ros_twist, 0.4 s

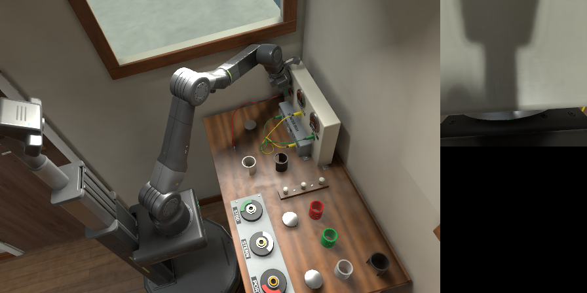R 677 317 1001, 29 -1 -96, -4 -100 0, 12. Camera 296 -598 1940, 3 62 -79, 96 -25 -16

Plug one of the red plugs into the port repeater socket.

twist: {linear: {x: -0.003, y: 0.000, z: 0.000}, angular: {x: 0.00, y: 0.00, z: 0.00}}
gripper: {position: 0.027}
